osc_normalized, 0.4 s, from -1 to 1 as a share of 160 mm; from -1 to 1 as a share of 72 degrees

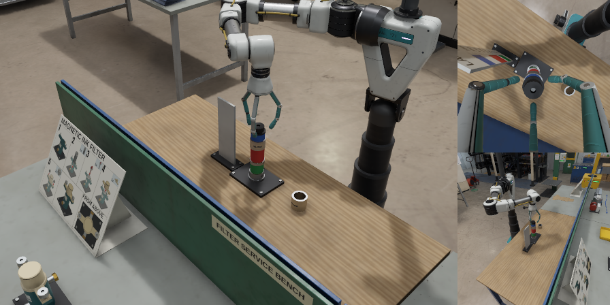R 400 -291 1054, 0 0 -100, 18 98 0, 73, tips 0 -42 199, 37 21 199, -38 21 199. Base. Camera 1525 459 1968, -63 -49 -60, -61 79 -1

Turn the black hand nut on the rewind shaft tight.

[0.001, 0.001, 0.036, 0.000, 0.000, 0.000, 0.20, 0.000, 0.000, 0.000, 0.000, 0.000, 0.000, 0.000, 0.000, 0.000, 0.000, 0.000, 0.000]
